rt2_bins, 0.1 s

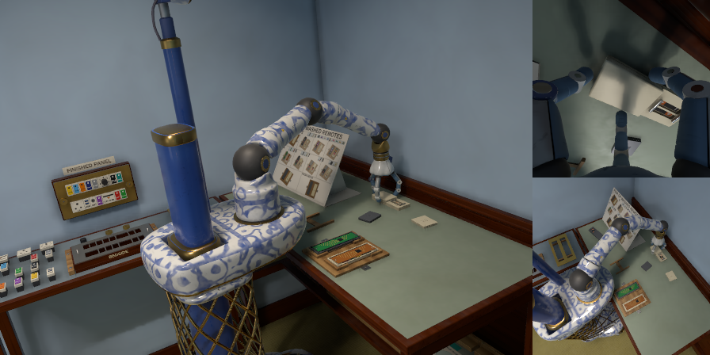R 663 58 23, 0 0 -100, -11 -99 0, 78, tips 0 -47 147, 41 24 146, -41 24 146. Base. Camera -574 -1138 760, 48 81 -34, 83 -55 -13

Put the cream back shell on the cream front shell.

0 128 128 127 129 127 128 114 128 128 128 128 128 128 128 128 128 128 128 128
